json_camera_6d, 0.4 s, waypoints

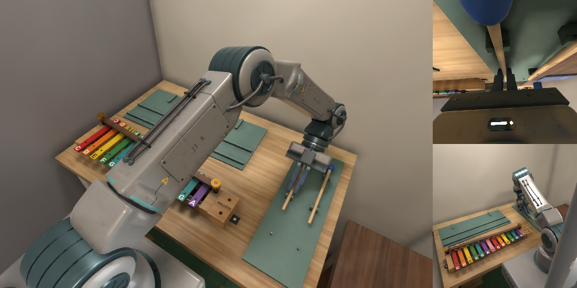R 218 123 692, -39 92 11, 85 40 -35, 7. Camera 1436, 1 -68 -73
{"arm": {"position": [0.218, 0.123, 0.692], "rotation": [0.364, 0.046, 0.930, 0.847, 0.399, -0.352], "gripper": 0.007}}

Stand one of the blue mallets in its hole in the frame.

{"arm": {"position": [0.188, 0.082, 0.646], "rotation": [0.126, -0.259, 0.958, 0.889, 0.458, 0.006], "gripper": 0.000}}
